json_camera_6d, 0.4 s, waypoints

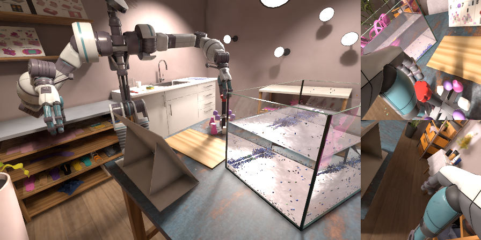R -508 18 690, 7 94 34, 47 27 -84, 119, tips 21 -14 152, 30 130 154, 6 130 155. L 280 -162 1051, 7 94 35, -11 -34 93, 58, tips 21 -19 153, 30 -97 155, 6 -97 155. Camera 470, -7 -94 -34
{"right": {"position": [-0.508, 0.018, 0.690], "rotation": [0.882, -0.219, 0.417, 0.466, 0.269, -0.843], "gripper": 0.119, "thumb": [0.021, -0.014, 0.152], "index": [0.030, 0.130, 0.154], "middle": [0.006, 0.130, 0.155]}, "left": {"position": [0.280, -0.162, 1.051], "rotation": [-0.992, 0.100, -0.081, -0.111, -0.338, 0.934], "gripper": 0.058, "thumb": [0.021, -0.019, 0.153], "index": [0.030, -0.097, 0.155], "middle": [0.006, -0.097, 0.155]}}

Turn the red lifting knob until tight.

{"right": {"position": [-0.508, 0.019, 0.692], "rotation": [0.882, -0.219, 0.418, 0.467, 0.272, -0.842], "gripper": 0.119, "thumb": [0.021, -0.014, 0.152], "index": [0.030, 0.130, 0.154], "middle": [0.006, 0.130, 0.155]}, "left": {"position": [0.279, -0.160, 1.050], "rotation": [-0.865, 0.228, -0.447, -0.497, -0.266, 0.826], "gripper": 0.057, "thumb": [0.021, -0.018, 0.153], "index": [0.030, -0.097, 0.155], "middle": [0.006, -0.098, 0.154]}}
